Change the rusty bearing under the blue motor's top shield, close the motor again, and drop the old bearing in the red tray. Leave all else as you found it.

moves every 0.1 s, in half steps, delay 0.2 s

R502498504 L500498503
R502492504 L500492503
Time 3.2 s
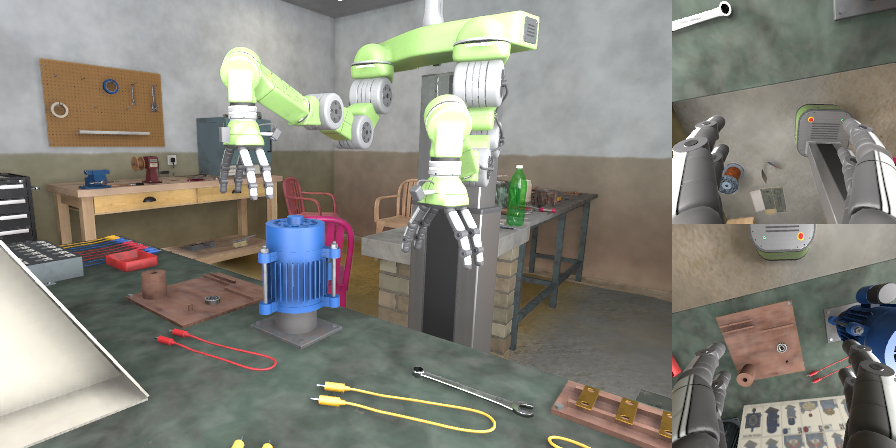C511 R450524487500600500562500421126t518426647i518574647m482574647r482426647e490478551 L551551455500600500438500579126t518574647i518426647m482426647r482574647e583513521

R500480503e498480499 L500478503e498482499
R500464503e497466497 L502464504e498466499
R502452504e498458499 L502454504e498456499
R502454504e498456499 L500454503e498456499
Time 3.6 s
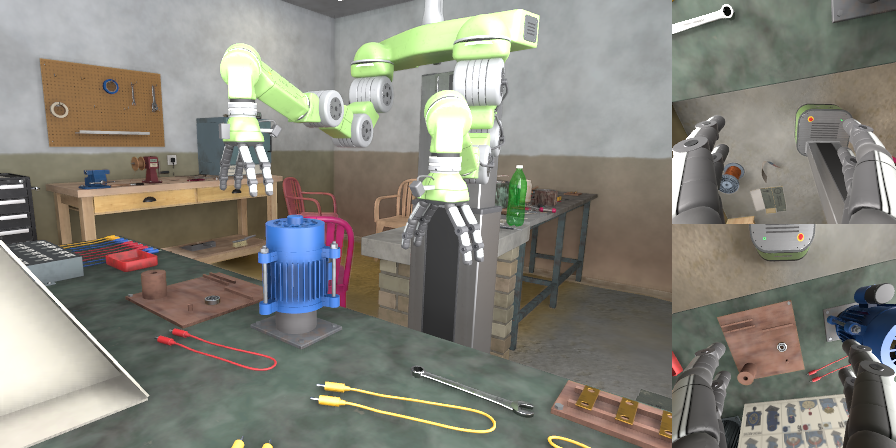C511 R450521487500600500562500421126t518426647i518574647m482574647r482426647e490476551 L551548455500600500438500579126t518574647i518426647m482426647r482574647e583511521

R502464504e498462499 L500462503e498464499
R502482504e498478499 L500480503e498480499
hold
hold
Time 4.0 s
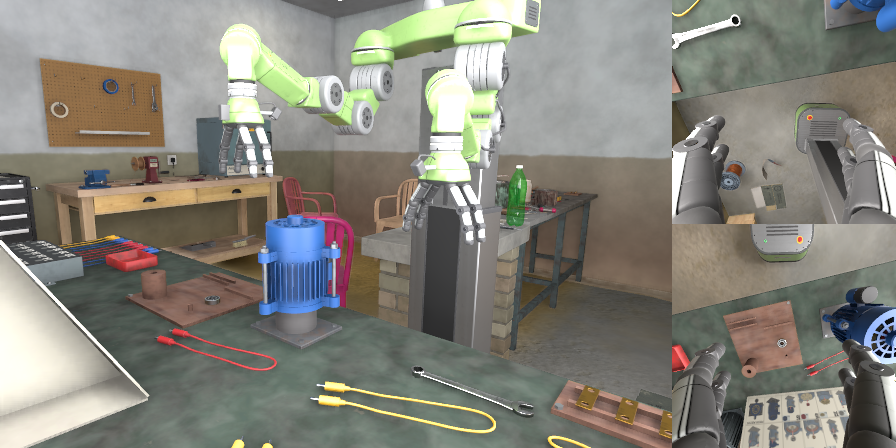C511 R450513487500600500562500421126t518426647i518574647m482574647r482426647e490467551 L551539455500600500438500579126t518574647i518426647m482426647r482574647e583501521

hold
hold
R499498513500498500500 L493496508500506500500
R496500526500496500500 L482492511500512500500
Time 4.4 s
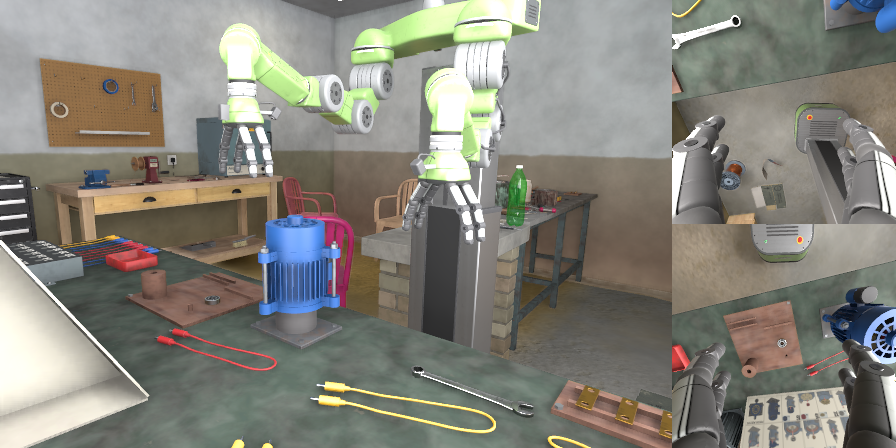C511 R450513487500600500562500421126t518426647i518574647m482574647r482426647e491466551 L551539455500600500438500579126t518574647i518426647m482426647r482574647e583501521

R489504546500490500500 L459486523500526500500
R485510569500486500500 L439482534500542500500
R481514589500482500500 L422478544500554500500
R476516601500478500500 L410474549499562502500
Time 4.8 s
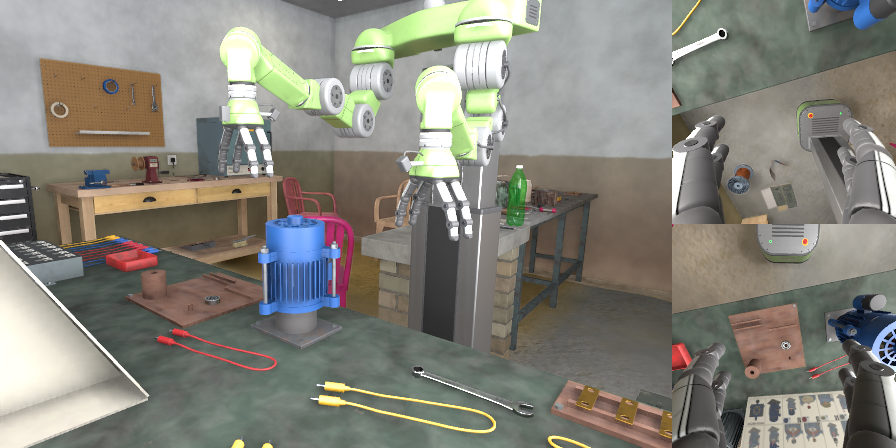C511 R448514494500600500566500425126t518426647i518574647m482574647r482426647e491468555 L545537458500600500450500587126t518574647i518426647m482426647r482574647e582500521

R476516604500476500500e505528565 L407474552499566502500
R478516605501476498500e506526563 L409474553502568501500
R479516604501478498500 L410472554502568501500
R477516602503478500500e508522558 L410472554502568501500
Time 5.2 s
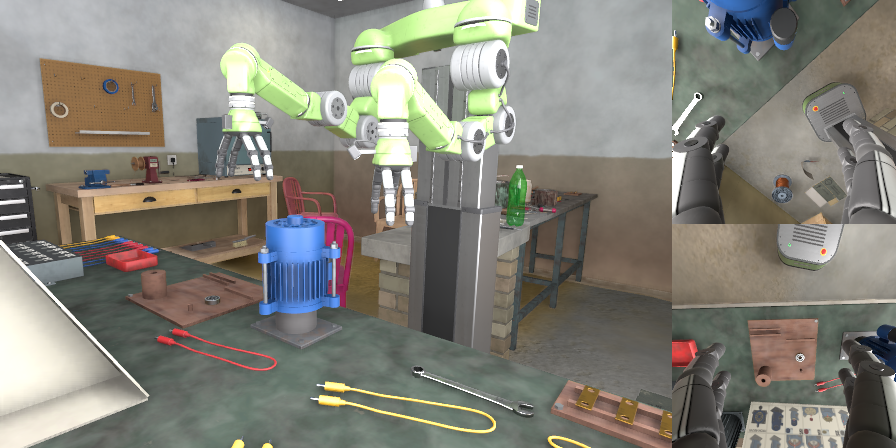C511 R444517515500600499577500437126t518426647i518574647m482574647r482426647e493475570 L525533468501600499496501600126t518574647i518426647m482426647r482574647e577497520

R476518604503476500500e507526553 L412474559502568501500
R477516602503476500500e506526551 L413474557500568503500
R480516596501478498500e506524545 L413472560500568503500
R482514585501482498500e503522537 L416472563500570500500
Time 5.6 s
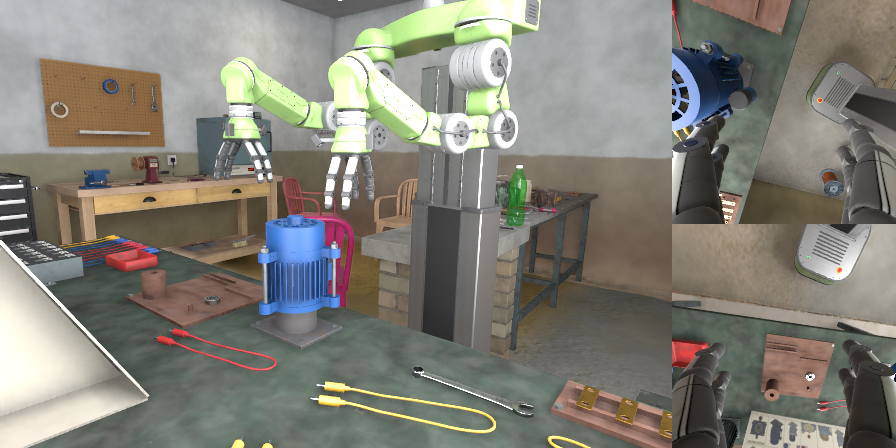C511 R438521537500600499587500451126t518426647i518574647m482574647r482426647e495480583 L505527480501600500546500589126t518574647i518426647m482426647r482574647e567492519

R487510560502486501500e500516524 L418472564500570500500
R493506536502492501500e499510513 L419472562502570501500
R498502517e496508505 L426474560502564504500e465484504
R502500507e497504500 L437478554500556503500
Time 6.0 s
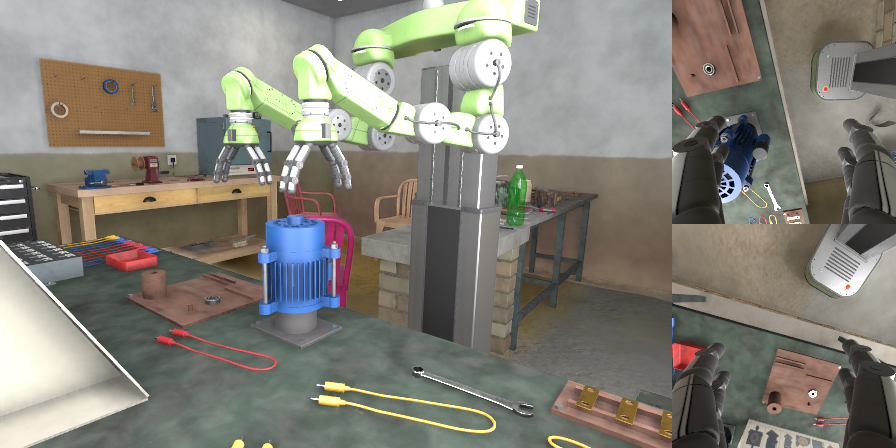C511 R435524553500600499593500462126t518426647i518574647m482574647r482426647e497485592 L487521494501600500585499553126t518574647i518426647m482426647r482574647e555487520

Re494504498 L456482539502542501500e471488506
L475486523502526501500e478484504
L491494511e490490502
L500498503499504502500e497496500
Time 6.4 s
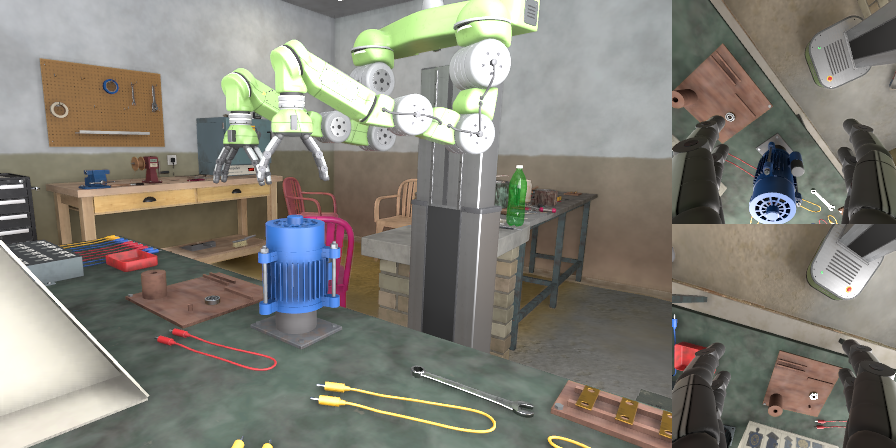C511 R434524554500600500593500463126t518426647i518574647m482574647r482426647e497486593 L474517504501600500598499518126t518574647i518426647m482426647r482574647e544482522

hold
R503498500
L503498500
hold
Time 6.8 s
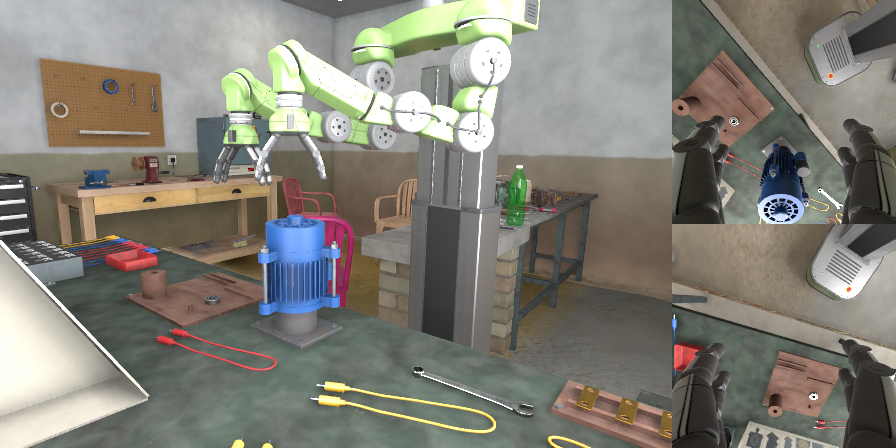C511 R434524554500600500593500462126t518426647i518574647m482574647r482426647e497486593 L473517505500600500599500514126t518574647i518426647m482426647r482574647e544480523

hold
R503498500500498500500
L506496500
R503498500500500500500
hold
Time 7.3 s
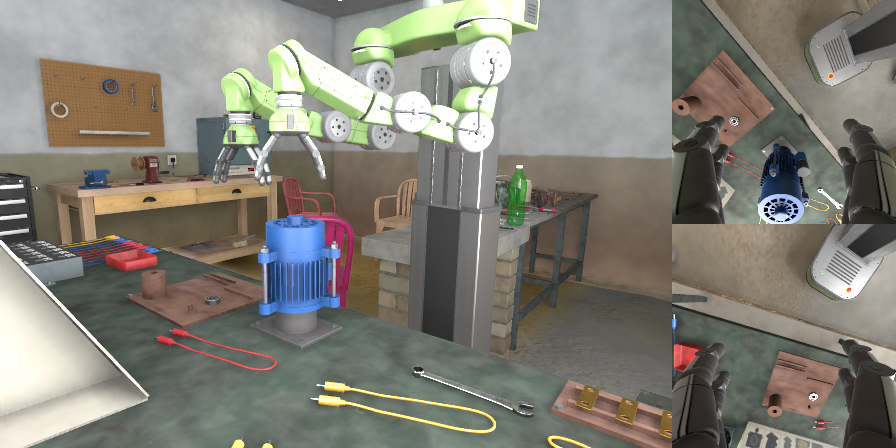C511 R434524554500600500593500463126t518426647i518574647m482574647r482426647e497486592 L473517505500600499599500514126t518574647i518426647m482426647r482574647e544480523

L504498501
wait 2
B503502502
B511508509
B522515518
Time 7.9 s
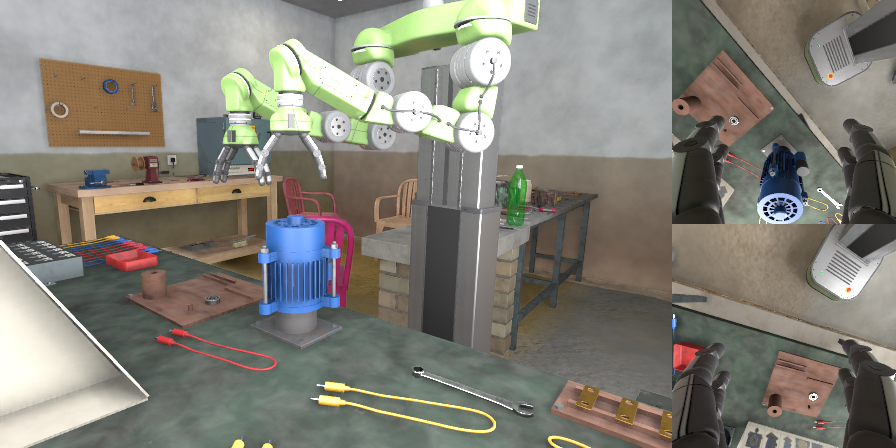C511 R434524554500600500593500463126t518426647i518574647m482574647r482426647e497486592 L473516505500600499599500514126t518574647i518426647m482426647r482574647e544480523

B532523526
R500502484 B539529532
L500506484503500500500 B543532536
B543531536
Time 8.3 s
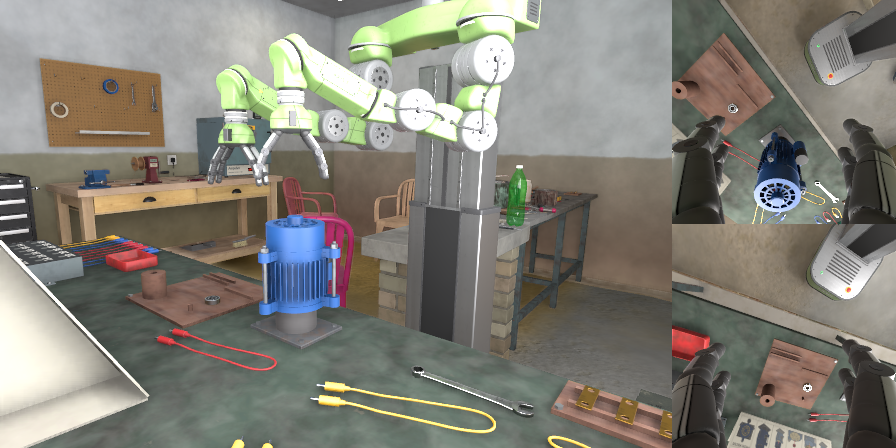C511 R433524539500600499595500468126t518426647i518574647m482574647r482426647e493486578 L475516492500600499598500519126t518574647i518426647m482426647r482574647e544480512

B539528533
B533524527
B523517519
L504494514 B511508510
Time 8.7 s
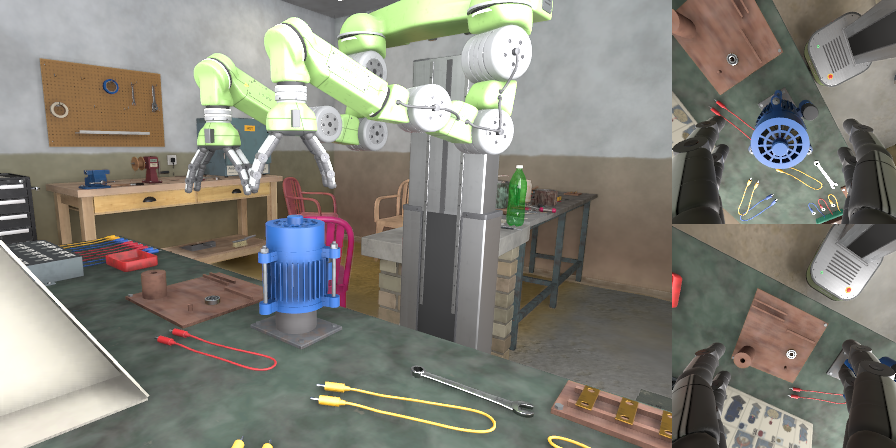C511 R433525499500600501598500478126t518426647i518574647m482574647r482426647e489486548 L479517456500600501596499529126t518574647i518426647m482426647r482574647e547480487

hold
hold
hold
hold
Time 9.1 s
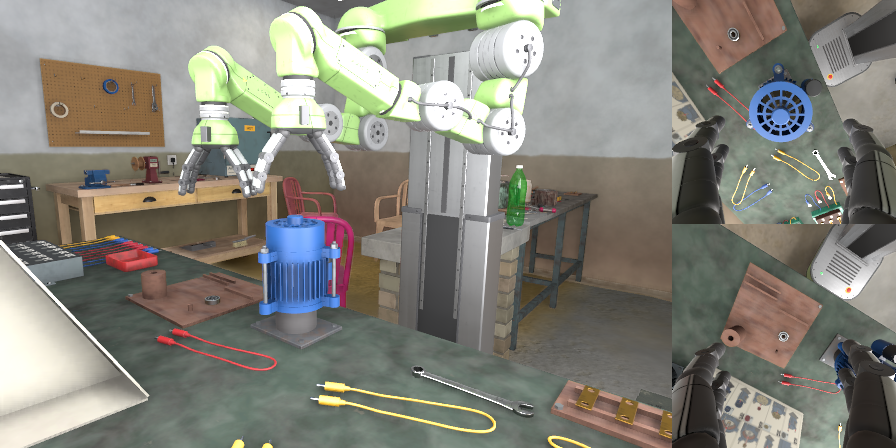C511 R435524487500600500598500481126t518426647i518574647m482574647r482426647e489486538 L483517446500600500594500533126t518574647i518426647m482426647r482574647e549480479

hold
hold
hold
hold
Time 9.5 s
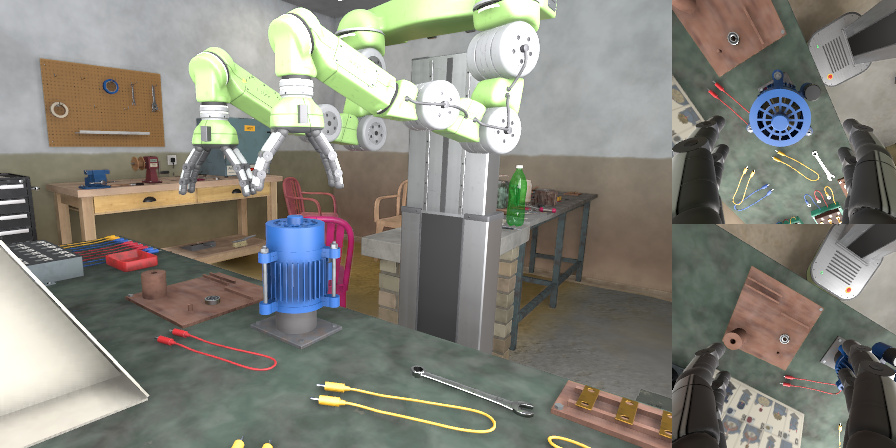C511 R434524489500600500598500481126t518426647i518574647m482574647r482426647e488486538 L482516448501600500594500533126t518574647i518426647m482426647r482574647e548480479

hold
hold
hold
hold
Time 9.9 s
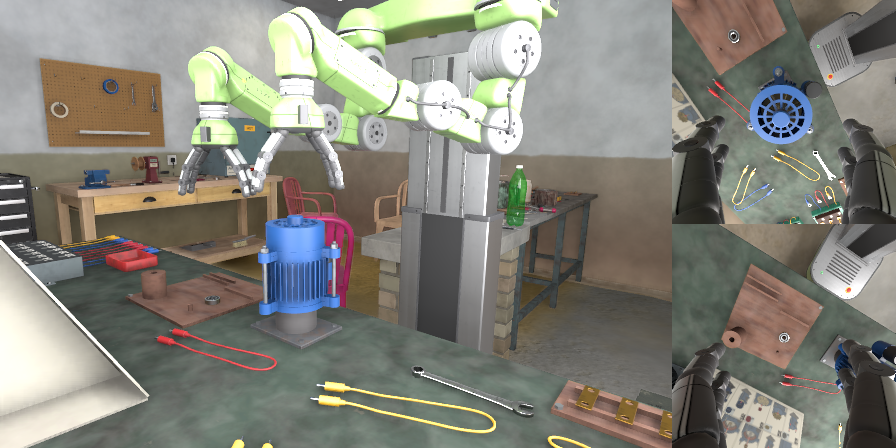C511 R435524488500600500598500481126t518426647i518574647m482574647r482426647e489486538 L482516447500600500594500533126t518574647i518426647m482426647r482574647e548480478

hold
hold
hold
L503504503t500495500i500505500m500505500r500495500
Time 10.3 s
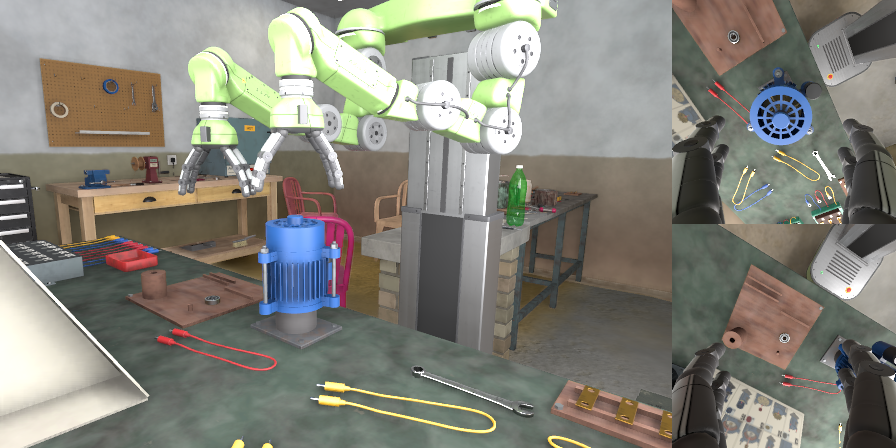C511 R434524488500600500598500481126t518426647i518574647m482574647r482426647e488486538 L482517447500600500594500533126t518574647i518426647m482426647r482574647e548480478

L502514501t500489504i500517505m500517505r500483505
L500534497t500499500i500502500m500502500r500498500e501516498
L497554495t500494501i500510502m500510502r500490502e503520500
L497566495t500480502i500529502m500529502r500471502
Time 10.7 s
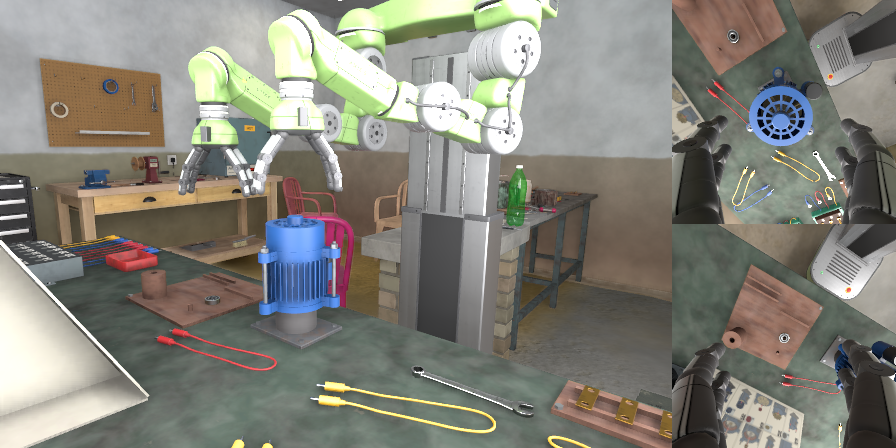C511 R434524488500600500598500481126t518426647i518574647m482574647r482426647e489486538 L482518447500600500594500533122t518569647i518431648m482431648r482569648e548481478

L500568497t500501499i500497499m500497499r500503499
L501558498i500489497m500489497r500511497
L504548501i500479495m500479495r500520495
L507550504t500505498i500485496r500520495
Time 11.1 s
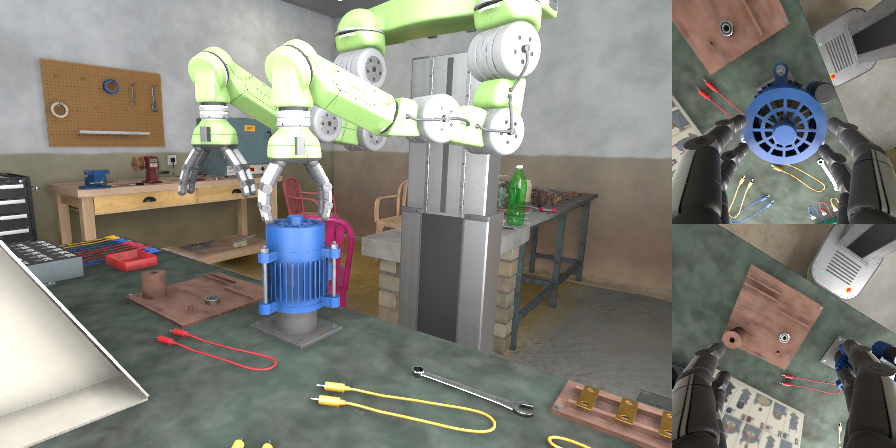C511 R434524488500600500598500481126t518426647i518574647m482574647r482426647e489486538 L481531446500600500594500533089t518556650i518451651m482451651r482550651e549487478

L501522498i500495498m500497498r500509497
L501502498i500499500m500499500r500502500
Lr500498501
hold
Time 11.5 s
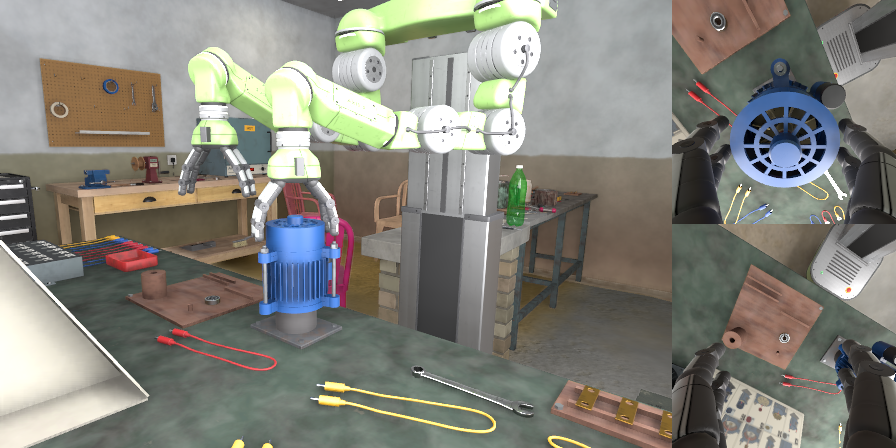C511 R434524488500600500598500481126t518426647i518574647m482574647r482426647e488486538 L481539446501600500595499533123t518569647i518430646m482431646r482571646e549492479

hold
hold
hold
hold
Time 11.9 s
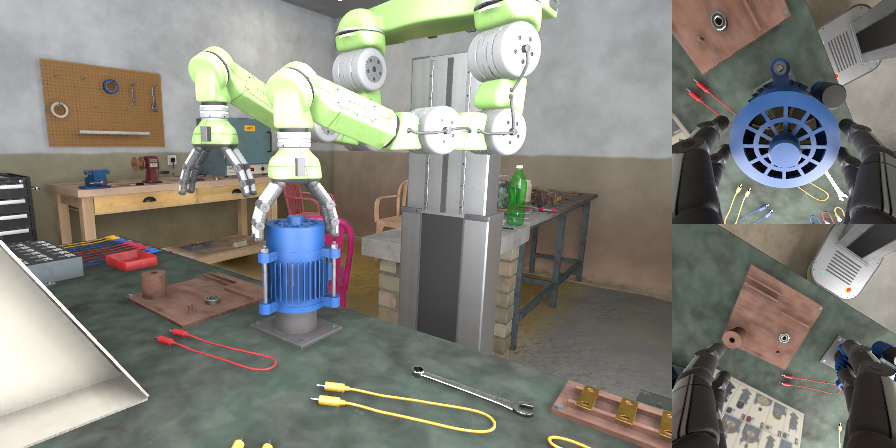C511 R435524488500600500598500481126t518426647i518574647m482574647r482426647e489486538 L481538446500600500594500533123t518569646i518430647m482430647r482570647e549492479

hold
hold
hold
L502494504t500494500i500505500m500505500r500495500
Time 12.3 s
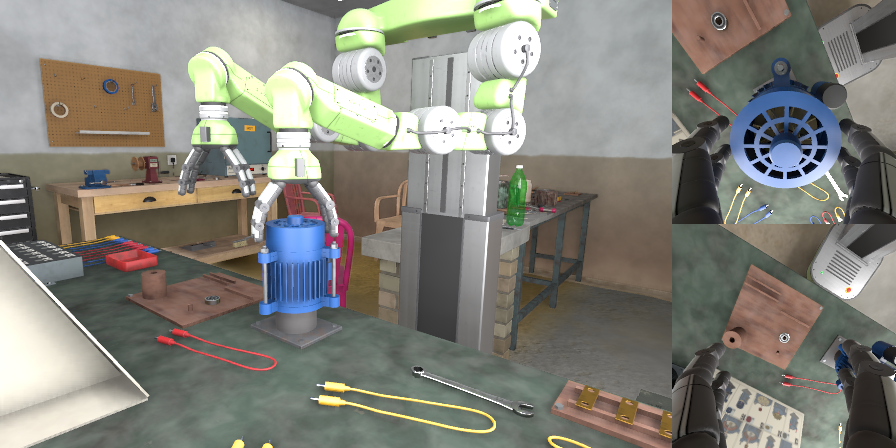C511 R434524488500600500598500481126t518426647i518574647m482574647r482426647e488486538 L481539446500600500594500533123t518569646i518430647m482430647r482569647e549492479

L503492505t500489500i500511500m500511500r500489500
L502494504t500489500i500511500m500511500r500488500
Lt500492500i500511500m500511500r500489500
Lt500495500i500509500m500504500r500496500
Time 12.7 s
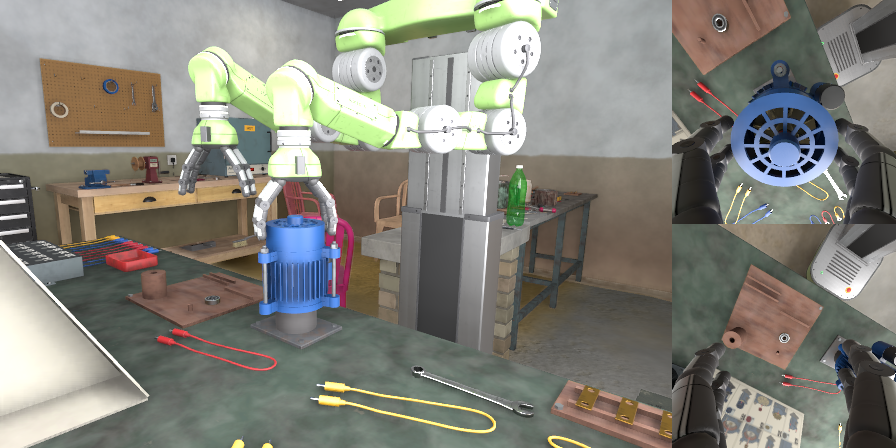C511 R434524488500600500598500481126t518426647i518574647m482574647r482426647e489486538 L481538447500600500594500533107t518561647i518438647m482438647r482562647e549491479

Lt500507500i500499500m500499500r500501500
Lt500489503i500523501m500524501r500475501
Lt500470501i500548494m500549494r500449494
Lt500454495i500567481m500567481r500432481
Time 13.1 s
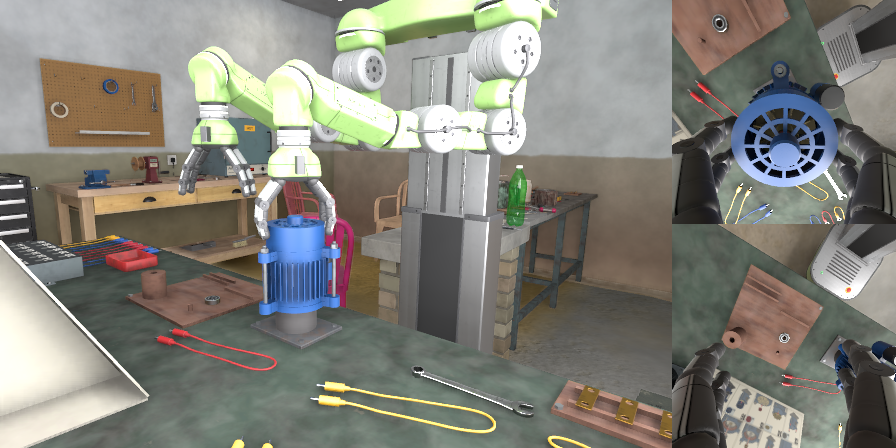C511 R434524488500600500598500481126t518426647i518574647m482574647r482426647e489486538 L481538447500600500594500533103t518561647i518442647m482442647r482559647e549491479

L504498501r500432481
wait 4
L502496501
L502494501
L502488501
L502480501
L503472503
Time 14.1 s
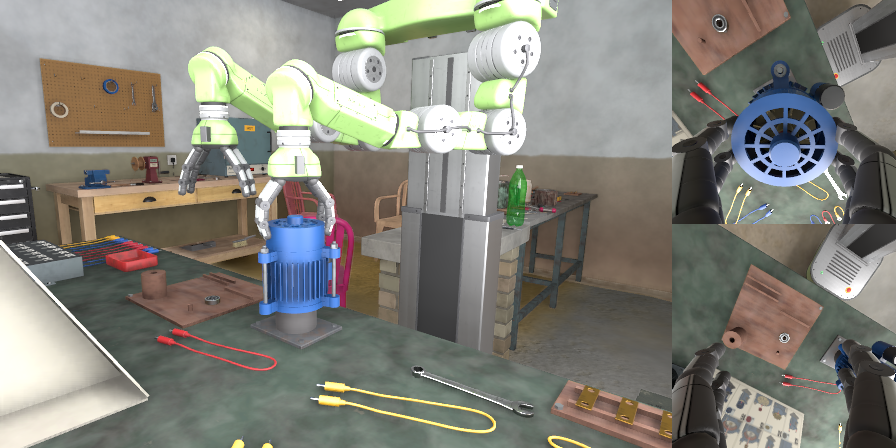C511 R434524488500600500598500481126t518426647i518574647m482574647r482426647e489486538 L481538447500600500595500533095t519557648i518445647m482445647r482556647e549491479

L506476502
L503468500t499459495i500564481m500564481r500434481
L503464500
L503470500i501564482m501564482r501435482
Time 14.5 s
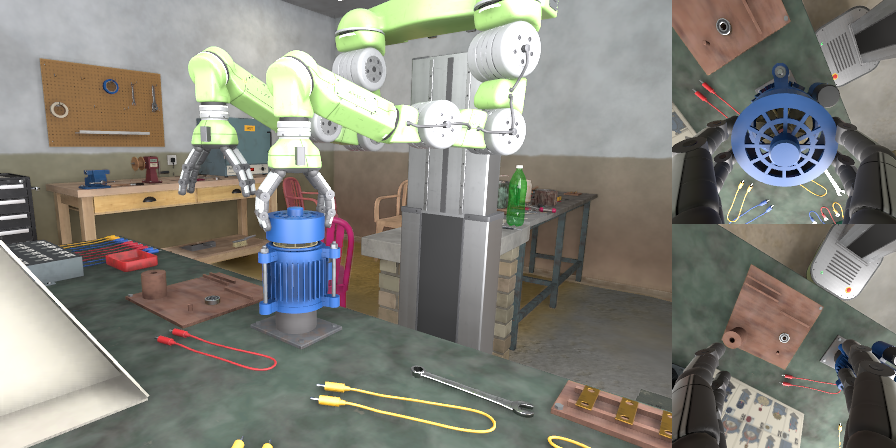C511 R434524488500600500598500481126t518426647i518574647m482574647r482426647e489486538 L481533447500600500594500533095t520556648i518445647m482445647r482556647e549489479

L503482500
L503490500
hold
hold
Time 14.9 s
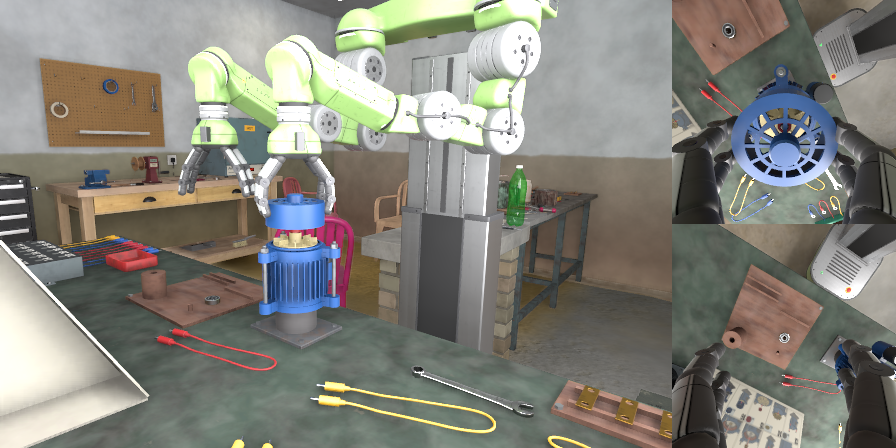C511 R434524488500600500598500481126t518426647i518574647m482574647r482426647e489486538 L481527447500600500594500533095t520556648i518445647m482445647r482556647e549485479

hold
R505498497t500505500i500495500m500495500r500505500 L507496498500504500500
R512498492t500511500i500489500m500489500r500511500 L518496492500512500500
R521498481t500512500i500489500m500489500r500511500 L540496479500526500500
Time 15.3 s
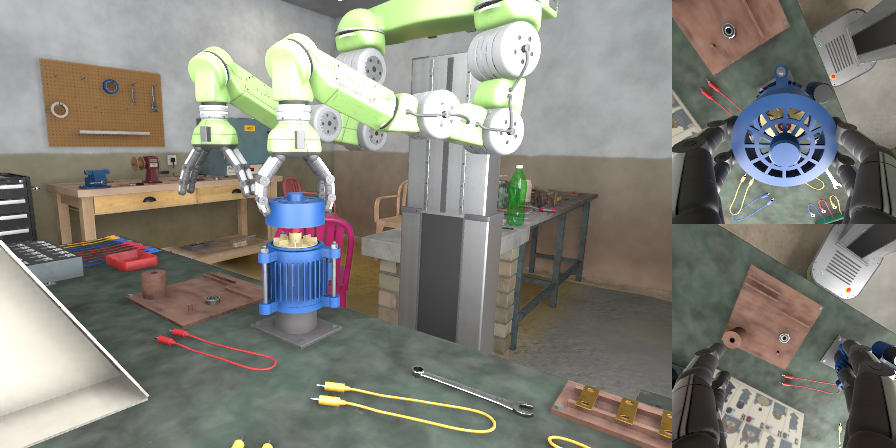C511 R434524488500600500598500481126t518426647i518574647m482574647r482426647e489486538 L481527447500600500595500532095t520556648i518445647m482445647r482556647e548484479

R533498471t500510499i500489499m500489499r500511499 L560498465500540500500i501564482m501563482r501435482
R543498463t500507500i500489500m500489500r500511500 L578498453500552500500i501564482m501563482r501435482
R547498458t500505500i500489500m500489500r500511500 L587500449500558500500i501564482m501563482r501435482
R547498456t500505500i500488500m500488500r500512500 L590500446500562500500i501564482m501563482r501435482
